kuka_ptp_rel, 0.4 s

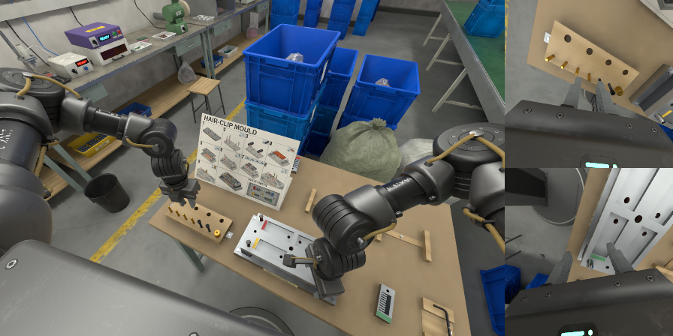R joints 87 4 -120 131 -68 -22 99, 305 -98 137, -1 0 -100, 91 42 -1, 64. L joints 93 50 -125 117 -60 -12 -20, 419 348 136, -1 -1 -100, 11 -99 1, 28. Torso joints 862. Base. Camera 132 26 754, 62 19 -76, 29 -96 0

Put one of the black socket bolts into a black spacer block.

R: PTP_REL {A1 -0.05, A2 0.11, A3 0.27, A4 -1.64, A5 0.26, A6 1.00, A7 -1.15}
L: PTP_REL {A1 -0.50, A2 -0.08, A3 0.05, A4 -2.24, A5 0.66, A6 1.19, A7 -1.94}
SET_base({forward -74.9, left 6.5, turn_left -10.26})
